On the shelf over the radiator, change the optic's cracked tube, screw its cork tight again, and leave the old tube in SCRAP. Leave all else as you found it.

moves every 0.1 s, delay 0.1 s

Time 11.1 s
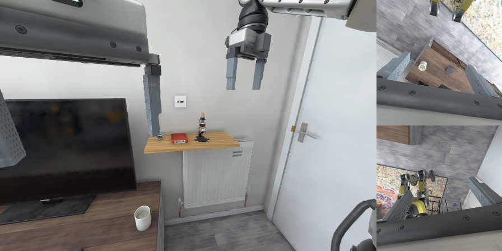C516 R541497343500600500584500555110e574476289 L477511281500600500416500445110e433472227 E467516

hold
B500500497
B500500489
B500500477
R501500500 B500500465
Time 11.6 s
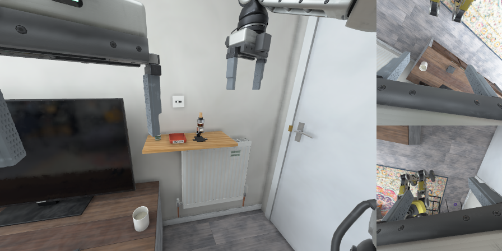C516 R541497343500600500584500555110e574476290 L477511281500600500416500445110e433472226 E467516

L501500500 B500500455
R501500500 B500500447
R501500500 B500500439
B500500432
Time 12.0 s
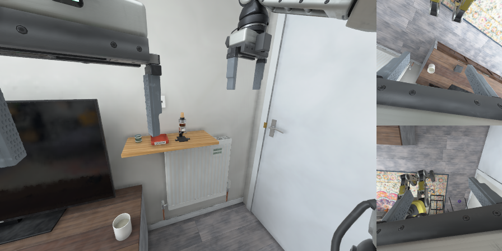C516 R541497343500600500584500555110e573476290 L477511281500600500416500445110e433472225 E467516

R501500499 B500500427
B500500423
L501500500 B500500422
B500500422
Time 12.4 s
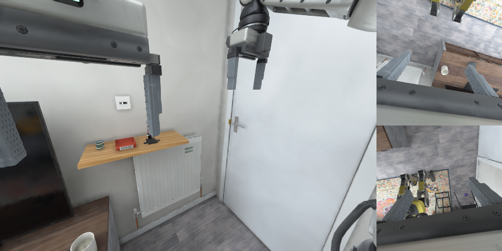C516 R541497343500600500584500555110e573476291 L477511281500600500416500445110e433472224 E467516

B500500425
R500500500 B500500428
L499500500 B500500433
B500500440
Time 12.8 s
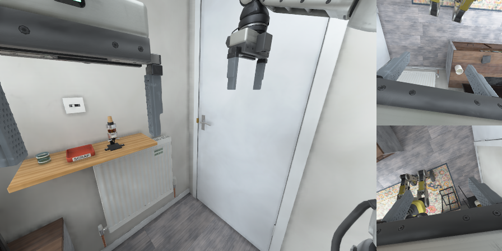C516 R542497343500600500584500555110e573476290 L477511281500600500416500445110e433472225 E467516

B500500449
R499500500 B500500458
B500500468
B500500479
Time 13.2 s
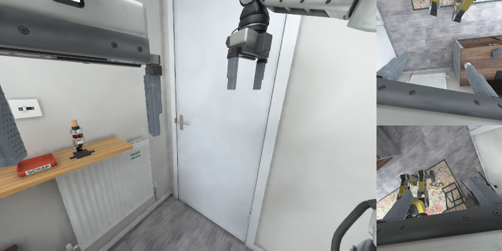C516 R541497343500600500584500555110e574476290 L477511281500600500416500445110e433472226 E467516

R499500500 B500500490
R498500500 L499500500 B505500492
B516500481
R500500502 B529499464
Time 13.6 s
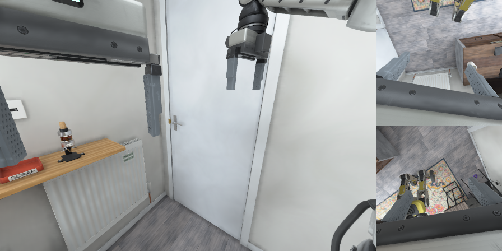C516 R541497343500600500584500555110e574476289 L477511281500600500416500445110e433473226 E467516

B540498449
R501501502 B548497439
B552497433
B553497431
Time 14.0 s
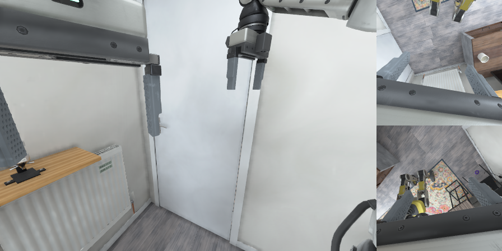C516 R541497343500600500584500555110e574476288 L477511281500600500416500445110e434472222 E467516

L501500500 B551497434
B545497442
B536498454
B525499468
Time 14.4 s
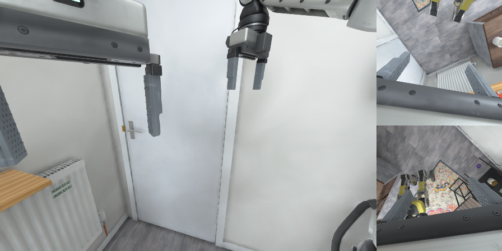C516 R541497343500600500584500555110e575476288 L477511281500600500416500445110e434472223 E467516

R500499498 B512500484
R499499499 L500499498 B506500500
L500499498 B511500514
B523501526
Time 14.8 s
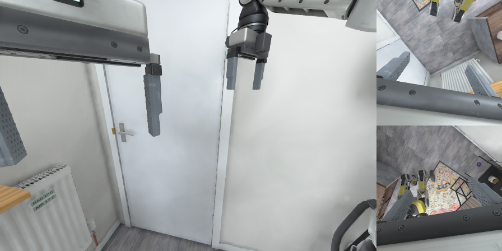C516 R541497343500600500584500555110e575476289 L477511281500600500416500445110e433472227 E467516

R497502503 B535501538
L497501502 B545502548
R498500501 B553502555
B559503562
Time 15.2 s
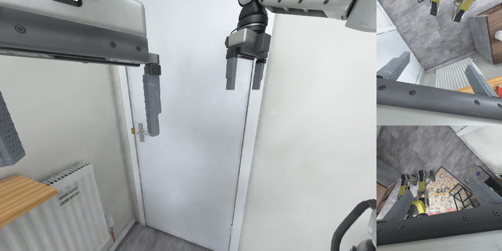C516 R541497343500600500584500555110e577476285 L476511281500600500416500445110e434472226 E467516

B563504567
B566505569
B566504569
B563504568
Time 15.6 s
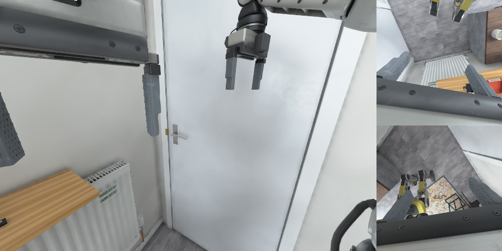C516 R541497343500600500584500555110e578476284 L476511281500600500416500445110e435472225 E467516

B559504564
B554503558
B546502549
B537502540
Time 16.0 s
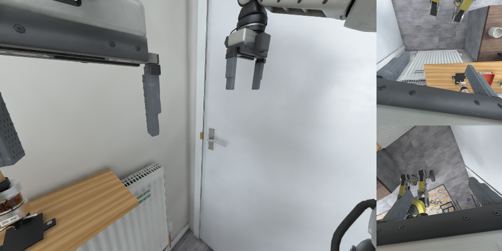C516 R541497343500600500584500555110e577476285 L477511281500600500416500445110e434472226 E467516

B527501529
B516500517
R503500498 L502500499
hold
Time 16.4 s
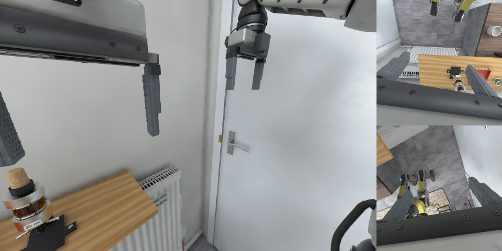C516 R541497343500600500584500555110e575476288 L477511281500600500416500445110e433472226 E467516

hold
hold
hold
hold
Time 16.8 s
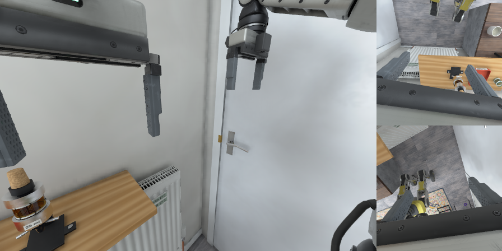C516 R541497343500600500584500555110e575476289 L477511281500600500416500445110e433472227 E467516

hold
E504501
E521504
E549509
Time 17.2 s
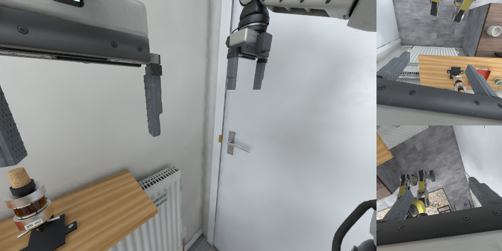C516 R542497343500600500584500554110e575476288 L477511281500600500416500446110e433472227 E467516

E583516
E612522
E633526
E641527
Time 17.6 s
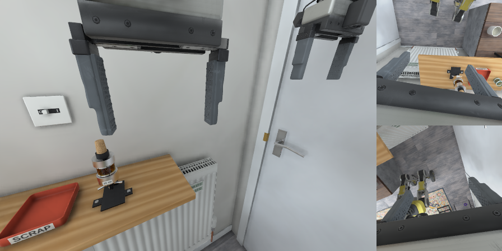C520 R580495321500600500598500521110e592474258 L498509287500600500402500479110e437471252 E488520

E636526
E618522
E589517
E554510
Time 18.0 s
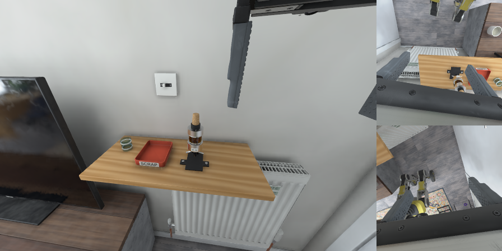C527 R619493264500600500594500465110e595472205 L531507279500600500406500535110e461468283 E520527

hold
hold
hold
hold
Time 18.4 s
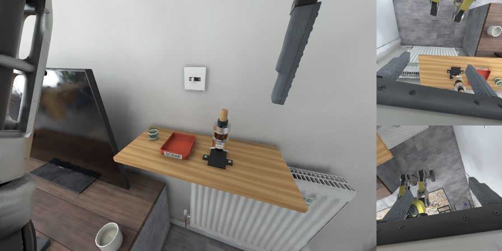C528 R623492248500600500588500453110e591471193 L537506275500600500412500547110e468468288 E528528

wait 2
L499502508500501500460
L497504519500502500460
L494508534500504500461
L493511545500506500500
